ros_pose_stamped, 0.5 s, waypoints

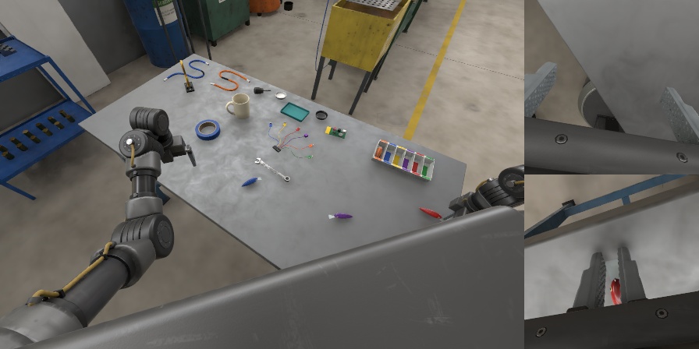R 204 -711 15, 0 0 -100, -58 81 0, 15. L 613 161 117, 0 0 -100, 0 -100 0, 110. Base. Camera 118 -19 722, 53 -14 -84, -26 -97 0
right_pose: {position: {x: 0.2043, y: -0.7113, z: 0.0155}, orientation: {x: 0.306, y: -0.952, z: 0.000, w: 0.001}}
right_gripper: {position: 0.0148}
left_pose: {position: {x: 0.6128, y: 0.1613, z: 0.1167}, orientation: {x: -1.000, y: 0.000, z: 0.000, w: 0.000}}
left_gripper: {position: 0.1100}
base: {forward: 0.0000, left: 0.0000, turn_left: 0.000}

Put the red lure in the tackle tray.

right_pose: {position: {x: 0.2669, y: -0.7293, z: 0.0828}, orientation: {x: 0.491, y: -0.870, z: 0.022, w: 0.039}}
right_gripper: {position: 0.0070}
